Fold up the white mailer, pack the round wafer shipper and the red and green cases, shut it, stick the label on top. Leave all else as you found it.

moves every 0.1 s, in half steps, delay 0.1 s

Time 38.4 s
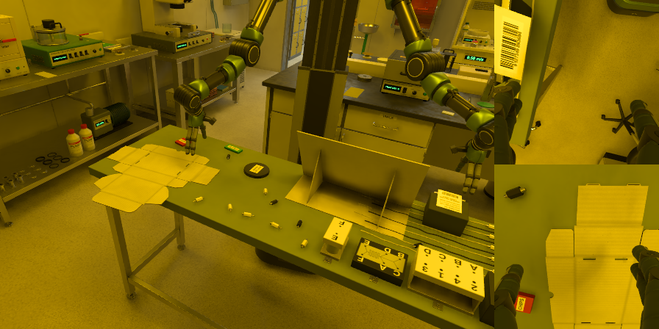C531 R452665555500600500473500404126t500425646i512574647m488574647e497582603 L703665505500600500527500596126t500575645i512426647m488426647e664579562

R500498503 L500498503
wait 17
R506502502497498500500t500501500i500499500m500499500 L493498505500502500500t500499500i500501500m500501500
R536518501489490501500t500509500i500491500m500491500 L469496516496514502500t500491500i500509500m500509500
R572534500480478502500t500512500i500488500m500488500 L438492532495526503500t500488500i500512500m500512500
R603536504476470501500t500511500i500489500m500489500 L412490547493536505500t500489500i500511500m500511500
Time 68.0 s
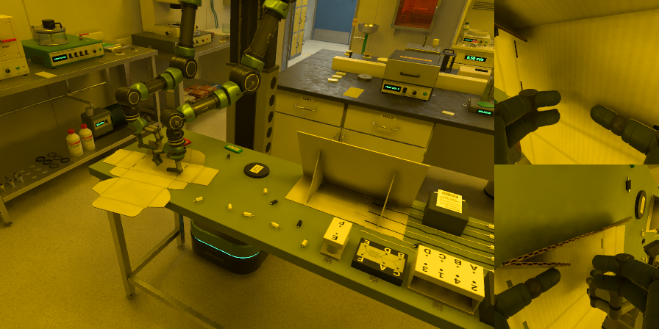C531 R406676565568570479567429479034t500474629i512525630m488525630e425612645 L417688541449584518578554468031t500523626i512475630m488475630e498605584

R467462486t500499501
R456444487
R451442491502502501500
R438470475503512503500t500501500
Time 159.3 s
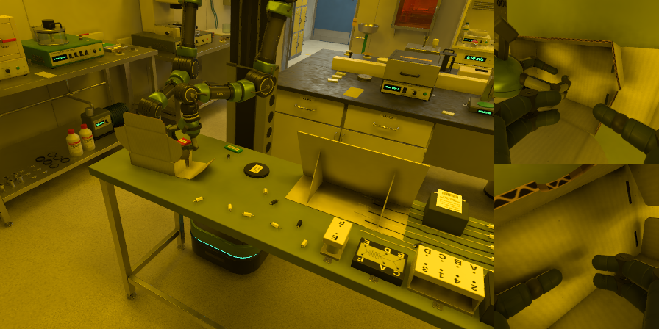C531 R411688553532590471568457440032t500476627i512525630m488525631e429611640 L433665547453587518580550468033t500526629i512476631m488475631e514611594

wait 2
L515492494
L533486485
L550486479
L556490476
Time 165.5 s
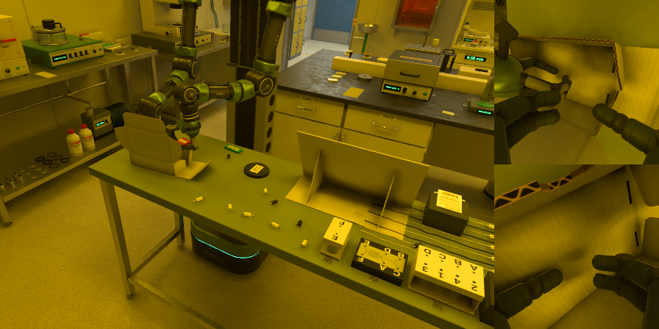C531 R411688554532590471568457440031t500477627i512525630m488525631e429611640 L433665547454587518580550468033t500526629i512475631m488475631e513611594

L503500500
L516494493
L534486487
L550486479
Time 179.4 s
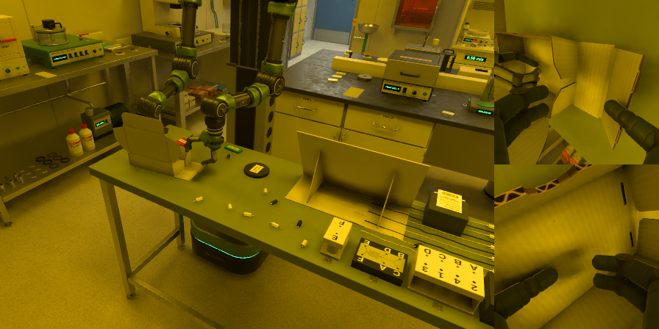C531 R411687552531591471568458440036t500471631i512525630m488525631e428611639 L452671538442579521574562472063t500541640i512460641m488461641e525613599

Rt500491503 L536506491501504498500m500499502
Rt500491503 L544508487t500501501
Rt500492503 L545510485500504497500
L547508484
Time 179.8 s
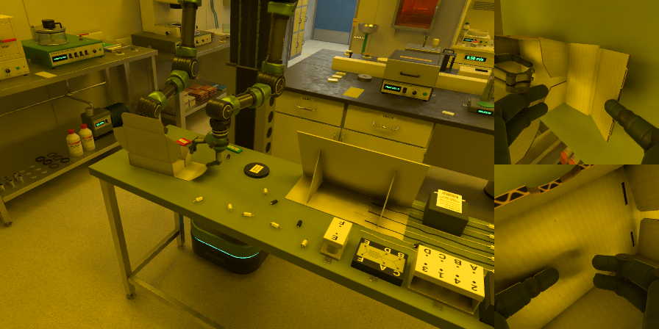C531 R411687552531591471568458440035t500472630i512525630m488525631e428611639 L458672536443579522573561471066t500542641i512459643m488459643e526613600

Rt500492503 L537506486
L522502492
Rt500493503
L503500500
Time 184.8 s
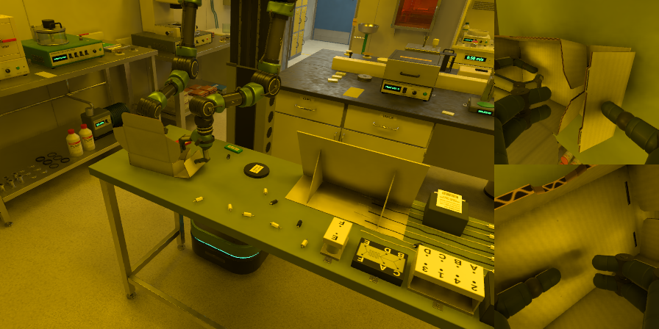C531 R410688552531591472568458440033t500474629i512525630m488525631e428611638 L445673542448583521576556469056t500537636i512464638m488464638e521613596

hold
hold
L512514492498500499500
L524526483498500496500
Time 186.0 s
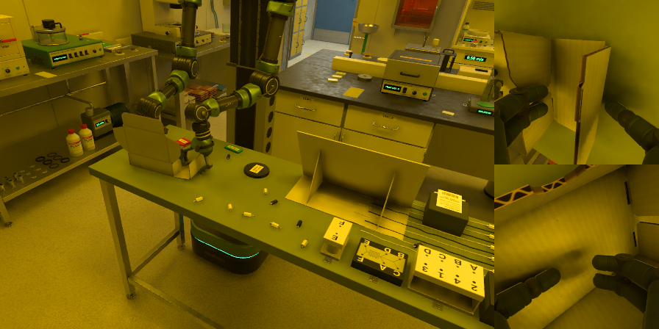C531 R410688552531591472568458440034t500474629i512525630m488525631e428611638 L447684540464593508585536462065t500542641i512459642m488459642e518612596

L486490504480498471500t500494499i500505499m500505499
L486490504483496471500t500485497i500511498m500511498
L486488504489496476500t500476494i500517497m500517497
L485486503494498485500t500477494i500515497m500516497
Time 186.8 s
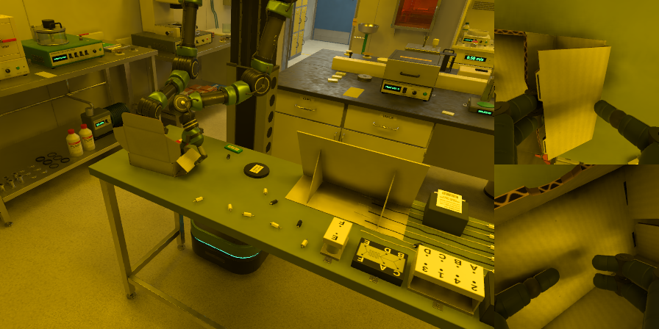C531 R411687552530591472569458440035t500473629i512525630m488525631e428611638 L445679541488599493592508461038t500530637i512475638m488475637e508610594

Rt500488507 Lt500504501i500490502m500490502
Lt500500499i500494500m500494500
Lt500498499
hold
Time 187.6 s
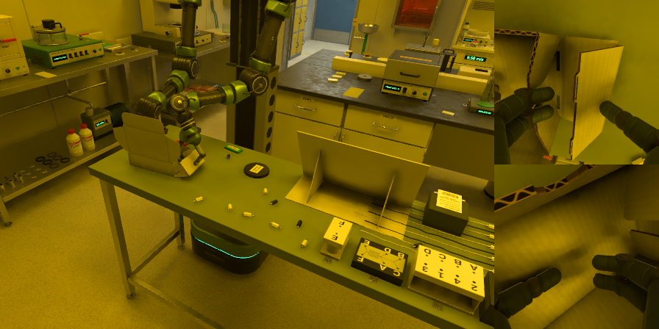C531 R410688553531591472568458440033t500475630i512525630m488525631e428611638 L443679541488599493592509461051t500535636i512467638m488467638e508610594

L513510493505500504500
L527520489508500506500t500499499
Rt500485506 L535532485511502509500
L533540485510502510500t500499499i500501499
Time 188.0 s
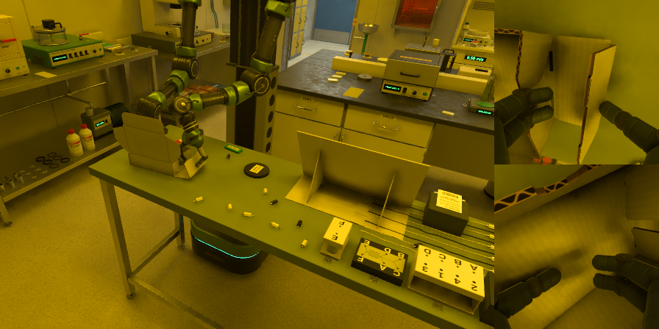C531 R410688553531591472568458440033t500475630i512525630m488525631e428611638 L447682540485599497591513461050t500534635i512466637m488467637e511611594

L522542489507502511500t500498499i500502499m500501499
Rt500485506 L511538496505500509500t500498499i500502499m500502499
L504526498t500501496i500500496m500500496
L501512498502500504500t500497498i500502499m500502499
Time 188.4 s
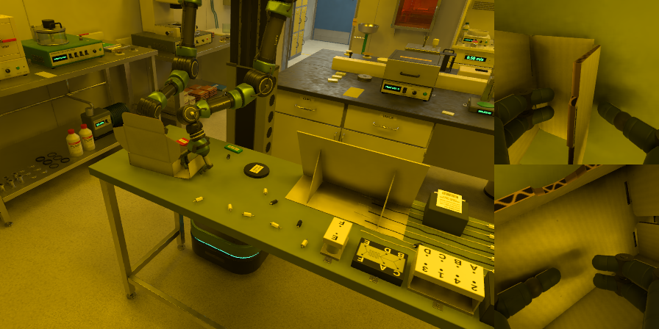C531 R410688552531591472568458440033t500474630i512525630m488525631e428611638 L450688539479598501590520461046t500531633i512468636m488468635e513611594

R498500499500500500500 L498500499500500500500t500489495i500509497m500508497
Lt500481491i500515494m500515494
Lt500483489i500514492m500514492
Lt500491493m500509494
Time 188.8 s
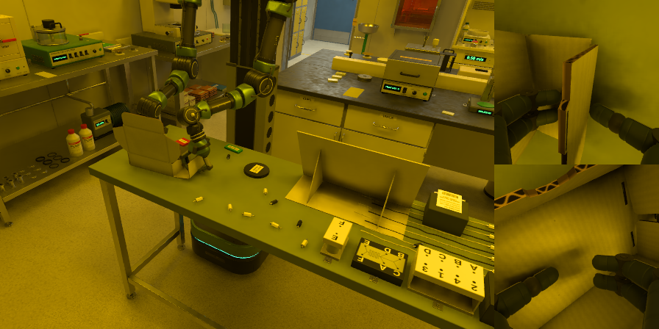C531 R410687552530591472569459440037t500471632i512525630m488525631e428611638 L450689538479598501590520462020t500517625i512480629m488480630e513611594

Rt500490503 Lt500487493i500513494m500513494
Rt500491502 L499498504t500492498i500509498m500508498
R501510506t500487502 Lt500496501i500505501m500504501
R503516505t500499500i500496499m500496499 L498502506t500500503i500500503m500498503
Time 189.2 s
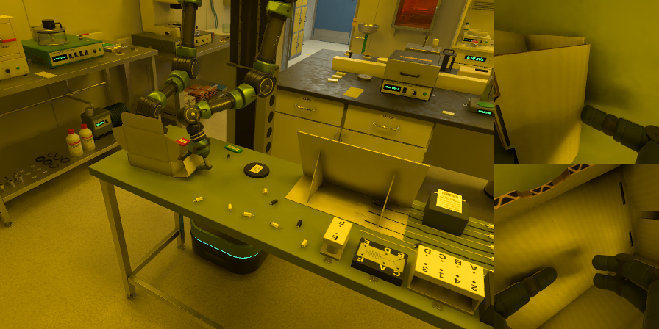C531 R410686552530591472569459440039t500469632i512525630m488525631e428611638 L450688538479598501590520462006t500512624i512488625m488490626e514611594

R506522505498500496500t500509496i500491497m500491496 L498504506t500501503i500498504m500497503
R508524506497500495500t500517492i500487494m500486494 L497506507t500501503m500497503
Rt500502500i500503501m500503501 Lt500501502i500497503m500497502
Lt500501501
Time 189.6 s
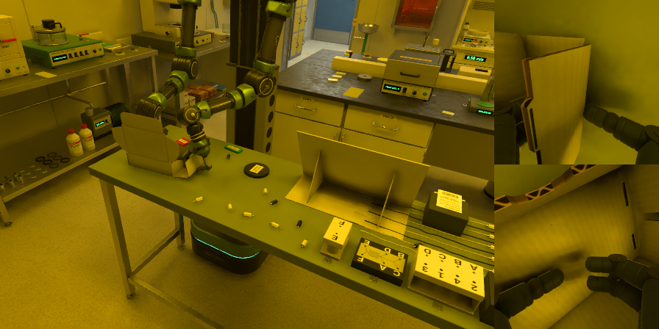C531 R411689552532590471568457440016t500482625i512515627m488515627e428611639 L450689539479598501590520461012t500515628i512486629m488486629e514611595

Rt500490505 Lt500500501m500499501
Rt500490505 L502500501500500503500i500499501
Rt500490505
Rt500489505i500501500 L502500501500500500500
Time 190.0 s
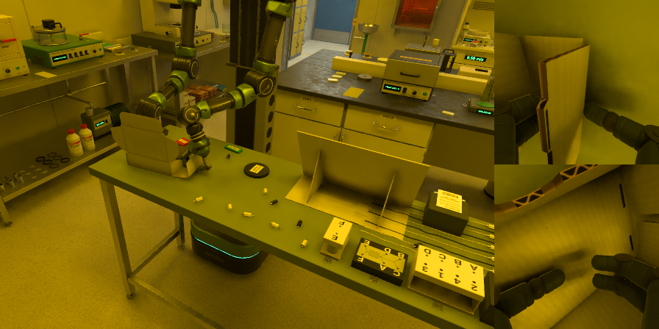C531 R411689552532590471568457441028t500479627i512524631m488524631e428611639 L450689539478598501590521462014t500516629i512485630m488485630e514611595

Rt500488505 Lt500517502i500483502m500483502
Rt500487506
Rt500487506 Lt500513501i500487501m500487501
Rt500486506 Lt500501499i500499499m500499499
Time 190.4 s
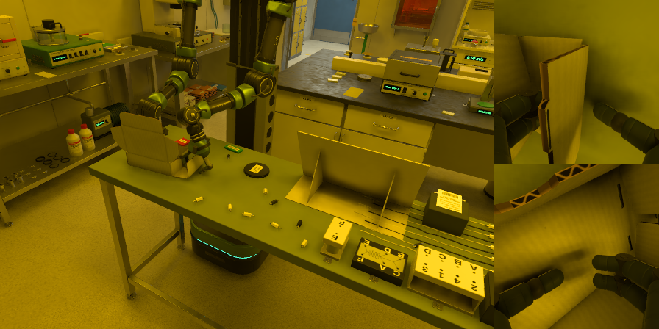C531 R411688552532590471568457441030t500478628i512525631m488524631e428611639 L450689539479598501590520461042t500530631i512471632m488471632e514611595

Rt500485506 Lt500504500i500496500m500496500
Rt500485506
Rt500484506
R499500502500500500500t500484506
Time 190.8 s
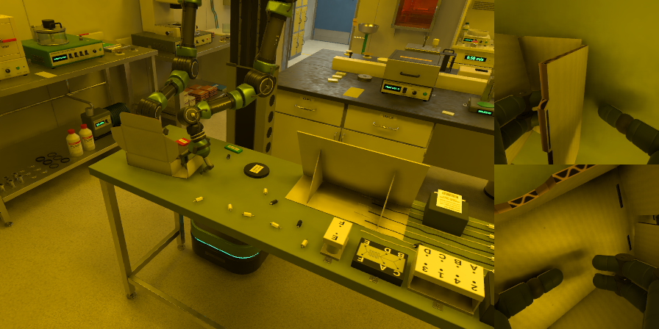C531 R411688552531590471568457441031t500477628i512525631m488524631e428611639 L450689539479598501590520461047t500532631i512469632m488469632e514611595

Rt500483506 Lt500502500
hold
Rt500485504 Lt500502500
hold
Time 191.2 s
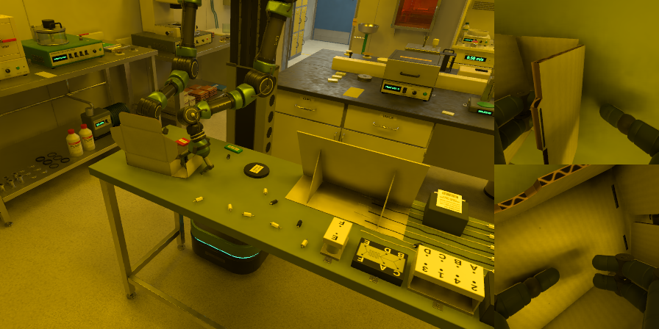C531 R411687551531590471568457440036t500472630i512525631m488524631e428611638 L450689539479598501590520461050t500534631i512467632m488467632e514611595

Rt500487504
Rt500488504
R499514507 L500502500
R500516510t500489504 L501502498t500501501
hold
R501516508t500489504
hold
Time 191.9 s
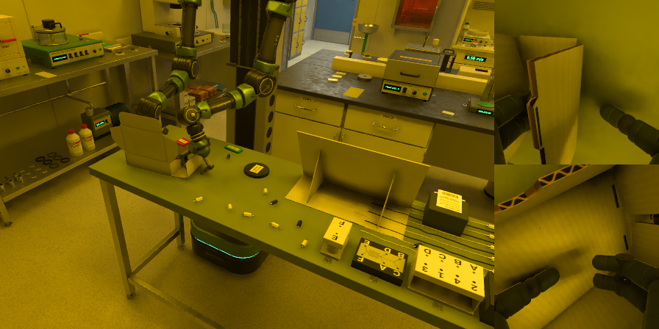C531 R411687551531591471568458440034t500474629i512525631m488524631e428611638 L450689539479598501590520461049t500534631i512467632m488467632e514611594

hold
R500500500500500500500 L500500500
Lt500502501
hold
Rt500490503
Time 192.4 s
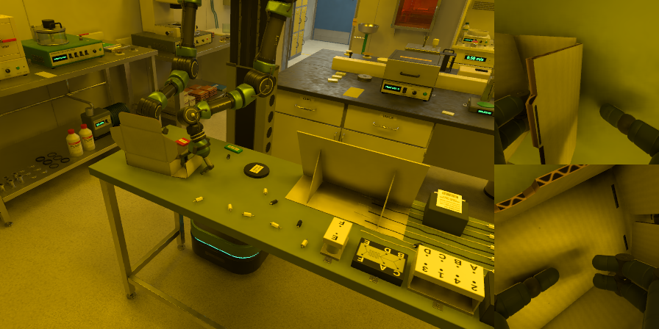C531 R411687551530591471568458440036t500472631i512525631m488524631e428611638 L450689539479598501590520462049t500534631i512467632m488467632e514611594

Rt500491503
R499506504t500492502
R499512507t500493502
R500516510500498497500 L500504503
R500516510t500493502
Rt500493503
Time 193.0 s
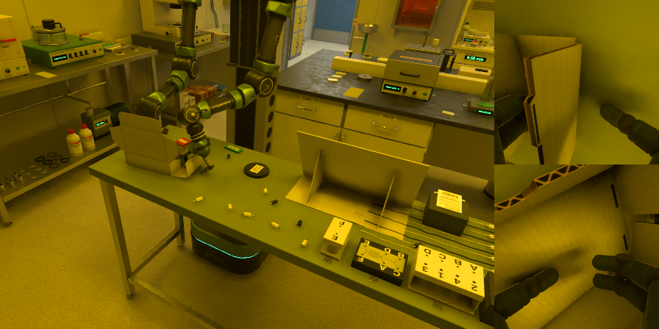C531 R411687551531591471568458440035t500473629i512525631m488524631e428611638 L450689539479598501590520461050t500534631i512467632m488467632e514611594

L499502502502500501500t500502501
hold
hold
R501500508500500497500 L497500503
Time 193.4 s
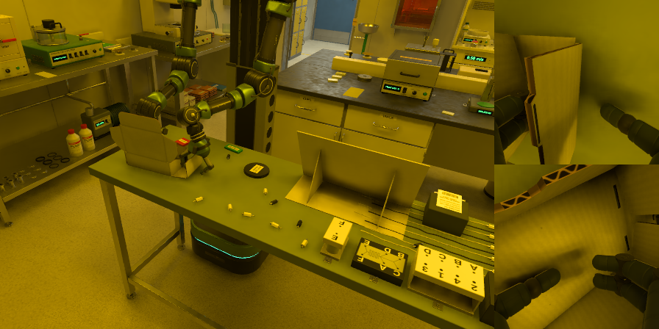C531 R410688551531591471568458441033t500474629i512525631m488524631e428611638 L450689539479598502590520461050t500534631i512467632m488467632e514611594

R496488512498500496500 L493496505500500503500t500504504i500497503m500497503
R480488515 L492494507504500508500t500505505i500497504
R468492518 L491494508506498515500
R473508514t500497501 L491498508507498513500t500502503
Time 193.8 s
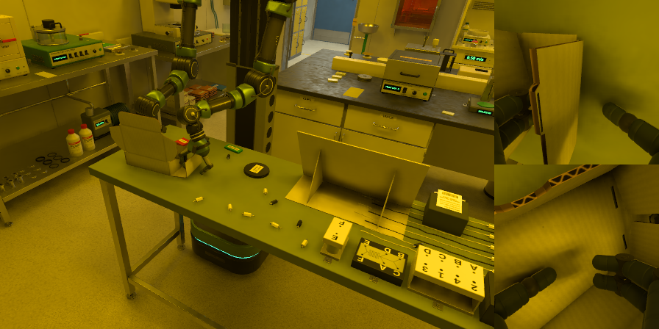C531 R409686553533590471568456441039t500469632i512525631m488524631e428611640 L449688539477597502590522462056t500538634i512464635m488465634e514612595

R486522511t500499501 L491500508505498509500
R497534510t500500501 L489500507507500511500t500500502
R502540510t500498502 L488500506510500516500
R504536508500498497500 L485500506510500519500t500499501
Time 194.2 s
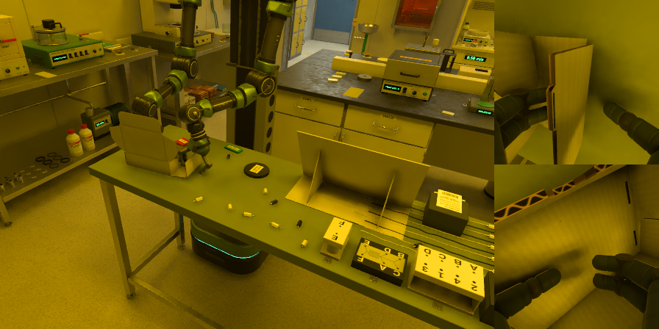C531 R405689555532590470568457441030t500478627i512525631m488524631e427611640 L447686541469595506588531463057t500539636i512464636m488464635e515612595

Rt500491505 L482502506510498516500t500499500
Rt500488507 L482502506507500511500t500499500
Rt500485508 L483500505505500507500
Rt500484509 L483496505t500500499
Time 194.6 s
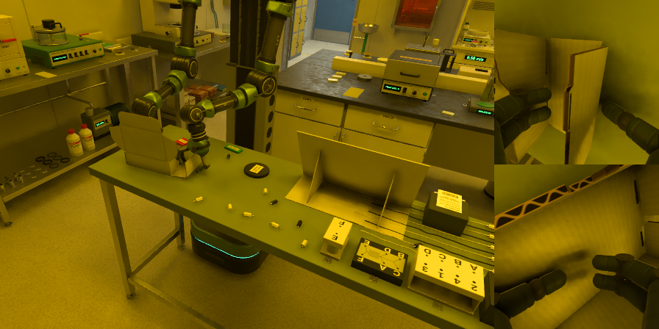C531 R405689556532590471568457441027t500481625i512525631m488524631e427611640 L444686542463592510586538465055t500537635i512464636m488464635e516612595

Rt500482510 L483494505
Rt500481510 L482492506500500500500
Rt500479511 L479490506500500497500
Rt500478511 L477486507496500492500t500497500
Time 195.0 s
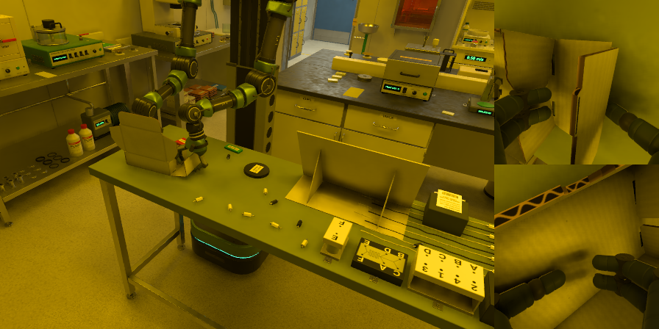C531 R405689555532590471569457441028t500480626i512525631m488524631e427611640 L441685543463592511586538465057t500539635i512464636m488464635e514611594

Rt500478511 L478482505496500486500
Rt500478510 L477480507494500482500
Rt500477510 L477480507494498482500t500497499
Rt500477509 L483486505494498488500
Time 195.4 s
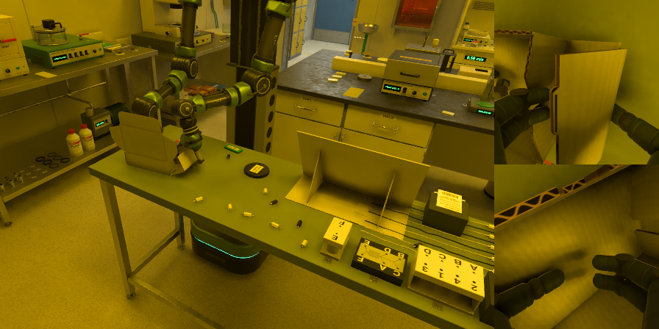C531 R405689555532590471569457441029t500479627i512525631m488524631e427611640 L438682544472596507589529464056t500538635i512464636m488464635e509610593

Lm500500501
Rt500476509 Lt500497499
hold
Rt500475509
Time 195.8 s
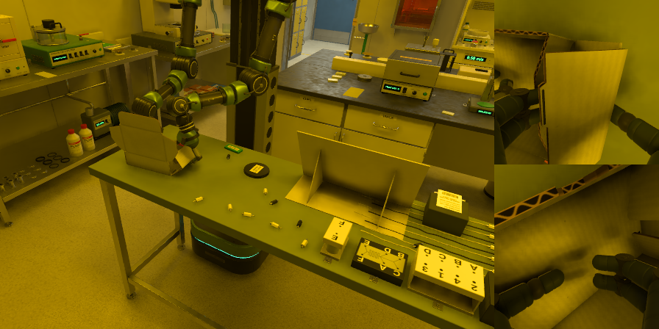C531 R405689555532590471569457441030t500478627i512525631m488524631e427611640 L437681545474596506590526465055t500536634i512464636m488465636e508610592

hold
L496500499
Rt500475509 L489496504500500497500
L481492508t500502506i500496506m500495506
L484484507503500505500t500510513i500486512m500485512
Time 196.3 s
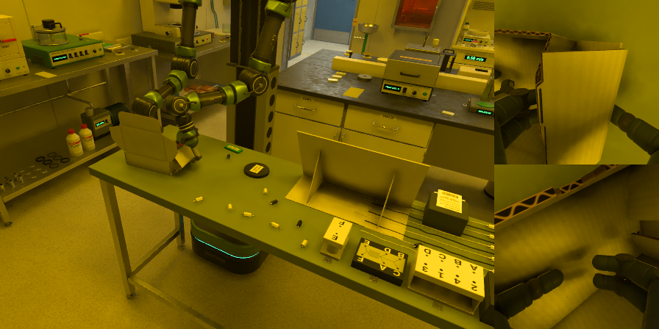C531 R405689555532590471569457441030t500478627i512525631m488524631e427611640 L436680545475597506590526464055t500536634i512464636m488465636e507610592

Rt500475509 L489480504507500516500t500512513i500483512m500483512
L494478501508500525500t500511509i500485508m500485508
Rt500474509 L497478500510500529500t500508504i500495502m500496502
L497480500510502529500i500502499m500502499
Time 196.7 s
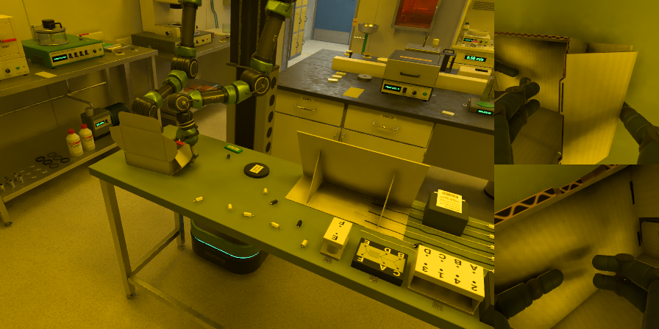C531 R405689555532590471569457441030t500477627i512525631m488524631e427611640 L434676546463592510586538466091t500554648i512446648m488446649e511611594

Rt500474508 L499480502511502527500m500504498
L499482502511502527500t500498500
L500484500511500527500t500496499m500501499
L500484500510500529500
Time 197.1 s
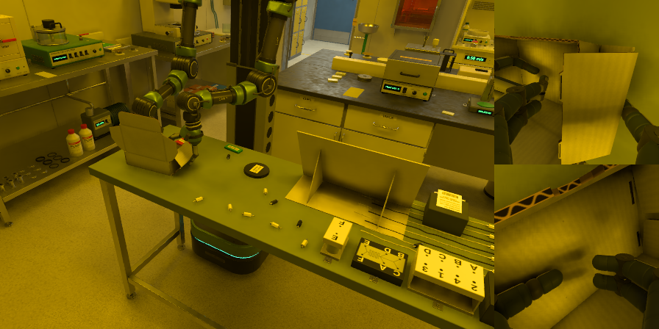C531 R405689555532590471569457441031t500477627i512525631m488524631e427611640 L434672546448584517578555468088t500555648i512450647m488450647e517612596

L500484503510500529500t500495499
L494480508509502528500t500495499
L489482514505502525500t500505499i500503500m500504500
L486488517499500517500i500511493m500512492
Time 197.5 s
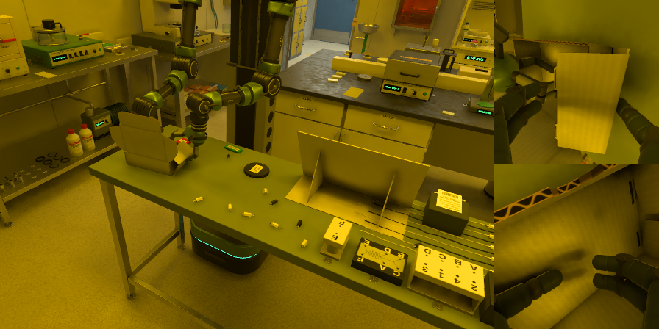C531 R405689555532590471569457441031t500477627i512525631m488524631e427611640 L434669547436574521568567471086t500553647i512450647m488450647e521613598

L488498518491500508500t500506499i500511493
L489504517487500500500t500497500i500501500m500500501
L487506516486500499500t500485501i500501504m500501505
Lt500472500i500508504m500508505
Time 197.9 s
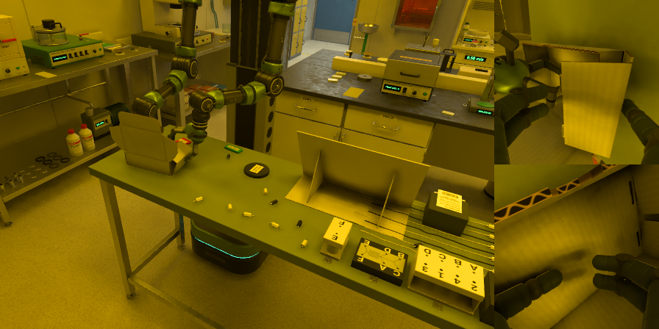C531 R405689555532590471569457441031t500477627i512525631m488524631e427611640 L432669551432572516565568466085t500558646i512456645m488457645e524613602

L493502505496500499500t500466498i500519500m500520500
Lt500476498i500514499m500515499
Lt500483496i500512492m500512489
Lt500494498i500503493m500503491
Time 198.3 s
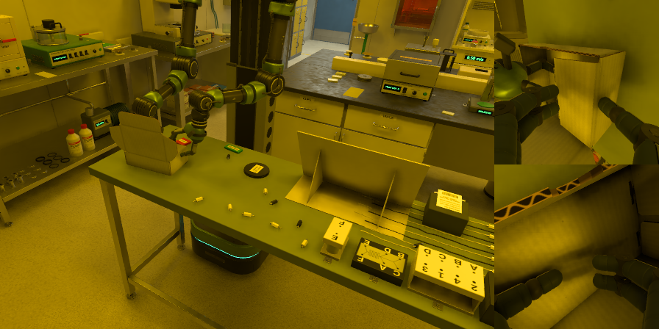C531 R405688555532590471569457441031t500476627i512525631m488524631e427611640 L432669551433573515565567465042t500534645i512473644m488475643e525614602

L494500501t500499499i500498495m500497493
Lt500504501i500493497m500492497
L496500499t500504501i500493500m500493500
L498500499500498500500t500507501i500490504m500490505
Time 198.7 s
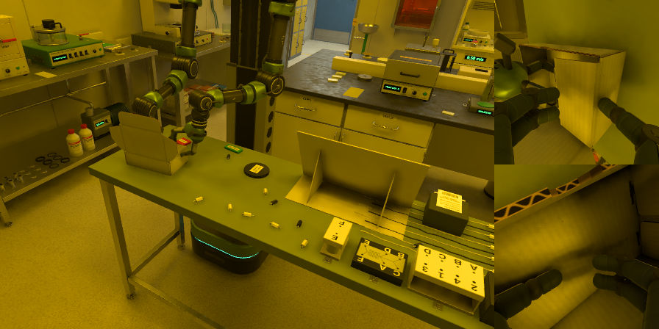C531 R405688555532590471569457441031t500476627i512525631m488524631e427611640 L432669551433573515565567465047t500536645i512471638m488471636e525613602

L501504496t500509500i500497494m500497495
Rt500476509 L501508496499500502500i500498493
L503510497499500504500i500501493m500500493
L501512498498500506500i500502496m500502497
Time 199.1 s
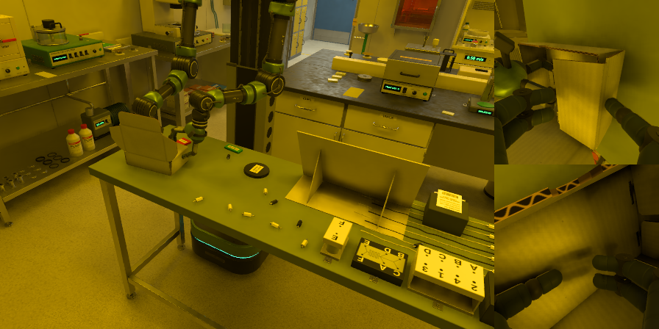C531 R405688555532590471569457441031t500476627i512525631m488524631e427611640 L432670551432572514564568465059t500544645i512467633m488469632e525614603

L501512498498500506500t500499500i500499500m500499500
L501512498t500494500i500502500m500502500
L501510498497500503500
L498510499497500503500t500494499
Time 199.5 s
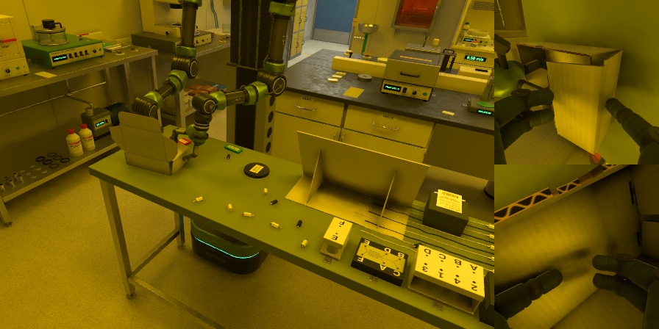C531 R405688555532590471569457441031t500477627i512525631m488524631e427611640 L433671551430570513563569464057t500543645i512468632m488469631e527614604

L497510497497500503500t500496498i500502499m500502499
L496510499t500497498
L496510499497502503500t500498498i500501498
L496510499i500501498m500501499
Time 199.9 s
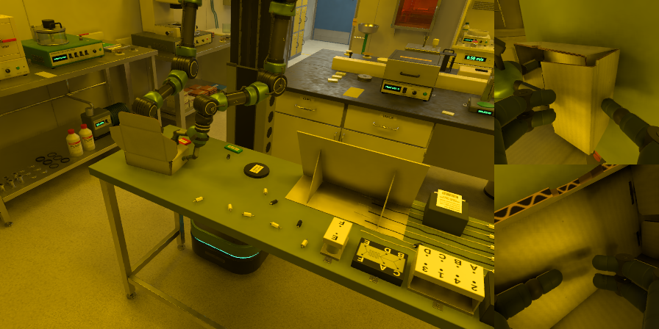C531 R405688555532590471569457441031t500477627i512525631m488524631e427611640 L433673551429569512561570463050t500538643i512470631m488471631e528614604

L497510497497500503500t500498497i500502498m500502499
L497510497
L498508499499500502500
L497506500t500499498i500501500m500502500
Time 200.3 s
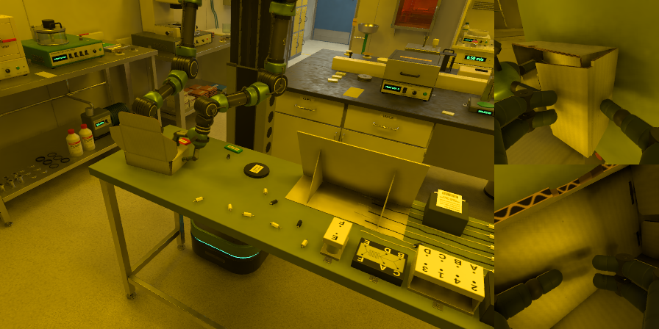C531 R405688555532590471569457441031t500477627i512525631m488524631e427611640 L433674550428568512560570462047t500536640i512472630m488473630e528614605

Li500501500
hold
Rt500476509 Lt500499498i500502500m500501500
Lm500501500
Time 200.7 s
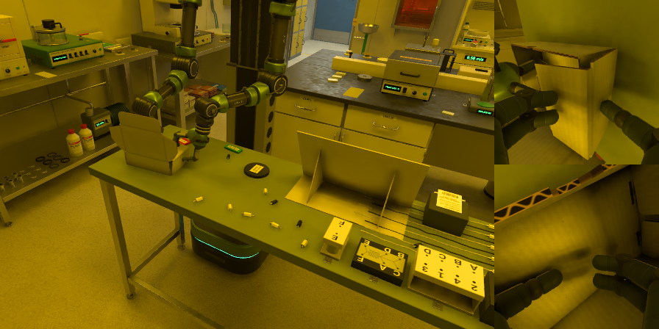C531 R405688555532590471569457441031t500477627i512525631m488524631e427611640 L433674550428568512560570461045t500536639i512472630m488474630e528614605

Lt500498498
Lm500501500
L495502496i500501500m500501500
Lt500498499
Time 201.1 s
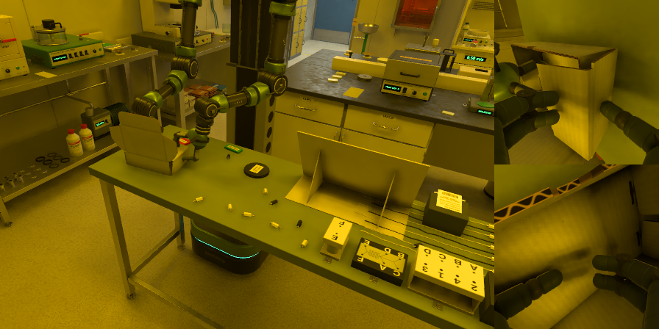C531 R405689555532590471569457441031t500477627i512525631m488524631e427611640 L433675550428568512560570462044t500535637i512474630m488475630e528614605

Li500502500m500501500
Lt500498499
Lm500501500
Lt500498499
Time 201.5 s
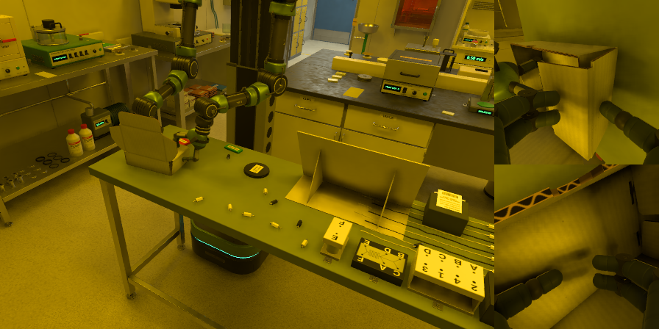C531 R405689555532590471569457441031t500477627i512525631m488524631e427611640 L432675550428568512560570462042t500534636i512475630m488476630e528614604

L496500499m500501500
L490496502494500498500t500498498
L484492507489498494500i500501500
L482494509483494486500i500501500m500501500
